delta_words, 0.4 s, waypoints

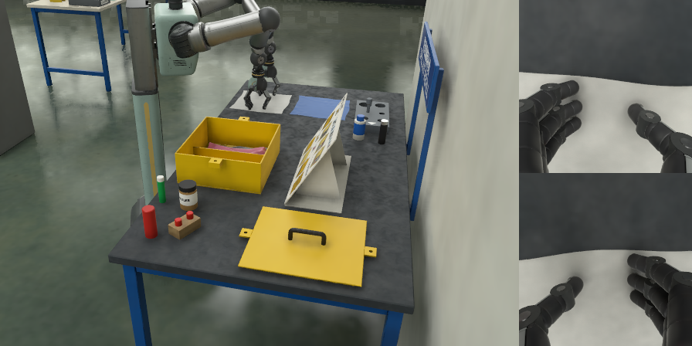R -1 893 2242, -1 100 -1, -97 -1 25, 48, tips 0 -34 145, 23 32 147, 0 32 147, -23 35 147. L 51 893 2432, 0 100 0, 97 0 -25, 50, tips 0 34 145, 23 -37 147, 0 -33 147, -23 -35 147. Base. Camera 912, 0 49 87, 100 -1 0

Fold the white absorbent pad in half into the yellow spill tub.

R right 1 tipaway 0 close 15t500507500i500492500m500491500r500492500 L right 1 down 1 tipaway 0 close 14t500493500i500506500m500507500r500506500 B500500500
